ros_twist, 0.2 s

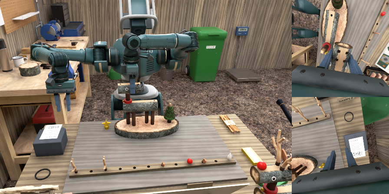R 464 -361 1064, 21 0 -98, -1 -100 0, 30. L 436 -62 1132, 0 0 -100, 100 0 0, 48. Base. Camera 1350 -120 1556, -88 12 -46, 13 99 1

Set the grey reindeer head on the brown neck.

right_twist: {linear: {x: 0.000, y: 0.000, z: 0.000}, angular: {x: 0.00, y: 0.00, z: 0.00}}
right_gripper: {position: 0.030}
left_twist: {linear: {x: -0.003, y: -0.006, z: 0.000}, angular: {x: 0.00, y: 0.00, z: 0.00}}
left_gripper: {position: 0.038}
cmd_vel: {linear: {x: 0.000, y: 0.000}, angular: {z: 0.00}}
